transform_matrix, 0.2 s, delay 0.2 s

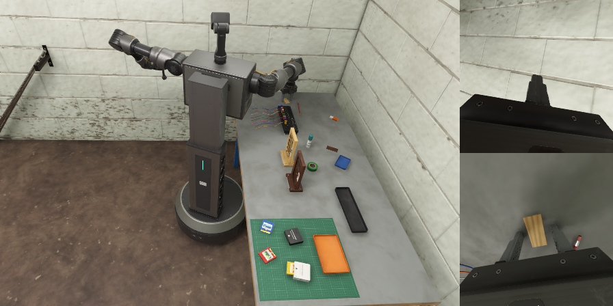R 650 -323 10, 0 0 -100, 59 -80 0, 56. L 446 509 188, 87 1 -49, -1 100 0, 0. Base. Camera -1372 -513 1331, 69 20 -69, 34 -94 6
right matrix: 0.805 0.594 -0.001 0.650 0.594 -0.805 0.004 -0.323 0.002 -0.004 -1.000 0.010; gripper: 0.056
left matrix: -0.489 -0.007 0.872 0.446 0.000 1.000 0.008 0.509 -0.872 0.004 -0.489 0.188; gripper: 0.000
base: 0.000 0.000 0.000

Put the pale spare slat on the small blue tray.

right matrix: 0.805 0.593 0.000 0.650 0.593 -0.805 0.002 -0.323 0.001 -0.002 -1.000 0.008; gripper: 0.016
left matrix: -0.489 -0.007 0.872 0.447 0.000 1.000 0.009 0.509 -0.872 0.005 -0.489 0.188
